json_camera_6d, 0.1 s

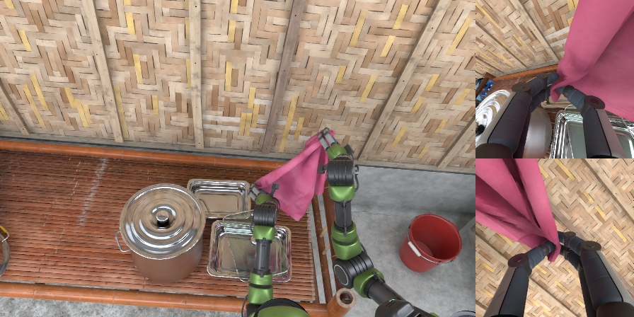R 300 -83 1425, -23 -67 71, -71 -38 -59, 0, tips 0 -4 145, 12 4 146, -12 4 148. L 69 117 1663, -37 -44 82, 81 29 52, 0, tips 0 8 145, 12 -2 147, -12 -3 147. Camera 1783, 7 -59 -80
{"right": {"position": [0.300, -0.083, 1.425], "rotation": [-0.663, 0.638, 0.392, -0.713, -0.378, -0.590], "gripper": 0.000, "thumb": [0.000, -0.004, 0.145], "index": [0.012, 0.004, 0.146], "middle": [-0.012, 0.004, 0.148]}, "left": {"position": [0.069, 0.117, 1.663], "rotation": [0.461, -0.852, -0.247, 0.807, 0.286, 0.516], "gripper": 0.000, "thumb": [0.000, 0.008, 0.145], "index": [0.012, -0.002, 0.147], "middle": [-0.012, -0.003, 0.147]}}

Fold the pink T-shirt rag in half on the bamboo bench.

{"right": {"position": [0.315, -0.074, 1.442], "rotation": [-0.728, 0.610, 0.313, -0.644, -0.450, -0.619], "gripper": 0.000, "thumb": [0.000, 0.026, 0.126], "index": [0.012, -0.018, 0.134], "middle": [-0.012, -0.021, 0.133]}, "left": {"position": [0.047, 0.100, 1.659], "rotation": [0.586, -0.790, -0.181, 0.748, 0.442, 0.494], "gripper": 0.000, "thumb": [0.000, -0.022, 0.127], "index": [0.012, 0.022, 0.133], "middle": [-0.012, 0.021, 0.133]}}
